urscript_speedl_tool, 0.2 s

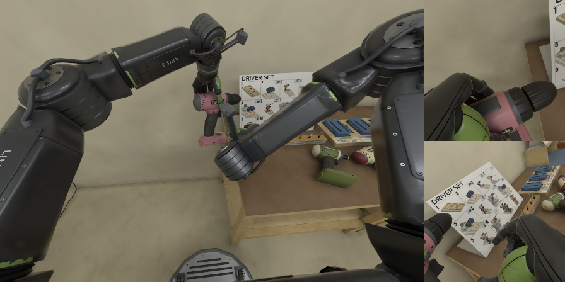R 91 330 380, -25 54 81, 94 -5 33, 36, tips 15 11 125, 15 80 126, 6 43 74, -10 40 66, -21 39 59. L 16 278 463, 28 95 -16, 42 -27 -87, 44, tips 14 -16 125, 20 -76 125, 3 -73 125, -13 -71 122, -28 -74 109. Base. Camera 540, 0 71 70, 100 0 0

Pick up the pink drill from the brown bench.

speedl(in_tool([-0.030, 0.166, 0.002, -0.09, -0.68, -0.17]), a=5) # right
rq_move(192) # right
set_thumb([0.000, 0.020, 0.000]) # right
set_index([0.000, -0.038, 0.000]) # right
set_middle([0.000, 0.000, 0.000]) # right
set_ring([0.000, 0.000, 0.000]) # right
set_little([0.000, 0.000, 0.000]) # right
speedl(in_tool([-0.101, -0.030, -0.055, 0.00, 0.00, 0.00]), a=5) # left
rq_move(178) # left
set_thumb([0.000, 0.000, 0.000]) # left
set_index([0.000, 0.000, 0.000]) # left
set_middle([0.000, 0.000, 0.000]) # left
set_ring([0.000, 0.000, 0.000]) # left
set_little([0.000, 0.000, 0.000]) # left
set_base([0.000, 0.000, 0.00])
